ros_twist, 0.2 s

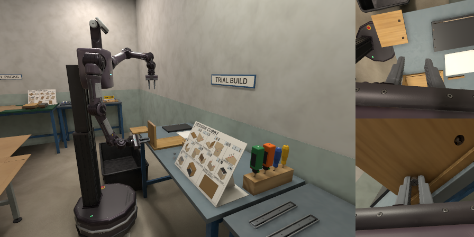R 391 -96 40, 97 25 0, 19 -74 -65, 12. L 445 288 419, 0 0 -100, 100 0 0, 36. Base. Camera 402 -1482 556, 16 96 -24, 99 -16 0

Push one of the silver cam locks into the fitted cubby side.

right_twist: {linear: {x: 0.001, y: 0.000, z: 0.002}, angular: {x: 0.00, y: 0.00, z: 0.00}}
right_gripper: {position: 0.000}
left_twist: {linear: {x: 0.000, y: 0.000, z: 0.000}, angular: {x: 0.00, y: 0.00, z: 0.00}}
left_gripper: {position: 0.036}
cmd_vel: {linear: {x: 0.000, y: 0.000}, angular: {z: 0.00}}
